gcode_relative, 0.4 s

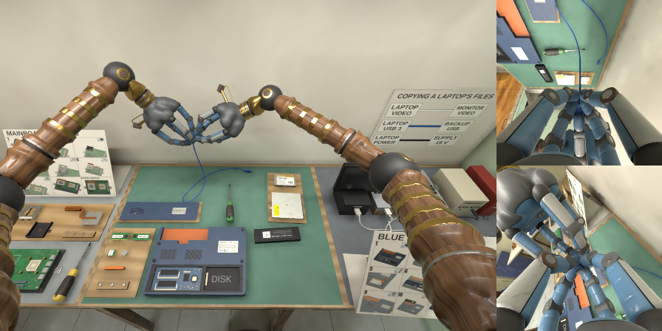R 760 178 327, -9 87 -48, 4 -48 -88, 3, tips 0 -12 177, 15 0 178, 0 11 177, -14 0 178. L 760 216 313, 0 -57 -82, 70 59 -40, 9, tips 0 14 179, 13 0 179, 2 -15 180, -14 2 180. Base. Camera 119 2 862, 68 0 -74, 0 -100 0

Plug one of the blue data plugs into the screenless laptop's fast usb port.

T1 G91 G1 X0.0 Y0.0 Z0.0 A0.0 B0.0 C0.0 S0.0
T1 M100 (thumb) 0.0 -5.7 3.8
T1 M100 (index) 10.4 -0.6 7.9
T1 M100 (middle) 0.8 8.5 6.9
T1 M100 (ring) -10.5 -0.3 7.4
T2 G91 G1 X0.3 Y-0.3 Z-0.4 A0.0 B0.0 C0.0 S0.0
T2 M100 (middle) -2.5 2.5 -1.2
T2 M100 (ring) 1.1 -2.2 -0.4
